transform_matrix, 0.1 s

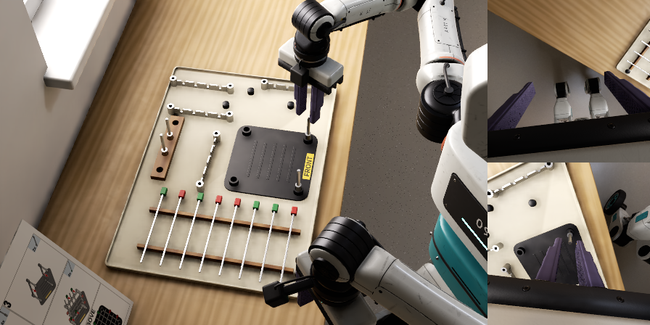R 185 -484 106, 0 0 -100, -38 93 0, 26. L 441 24 262, 0 0 -100, 0 -100 0, 128. Camera 704 362 1260, -24 -55 -80, -90 44 -4
right matrix: -0.925 -0.379 0.001 0.185 -0.379 0.925 0.001 -0.484 -0.001 0.000 -1.000 0.106; gripper: 0.026
left matrix: 1.000 0.002 0.000 0.441 0.002 -1.000 0.000 0.024 0.000 0.000 -1.000 0.262; gripper: 0.128

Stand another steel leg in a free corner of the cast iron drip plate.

right matrix: -0.925 -0.380 -0.001 0.214 -0.380 0.925 0.003 -0.493 0.000 0.003 -1.000 0.116
left matrix: 1.000 0.002 0.000 0.441 0.002 -1.000 -0.001 0.024 0.000 0.001 -1.000 0.263
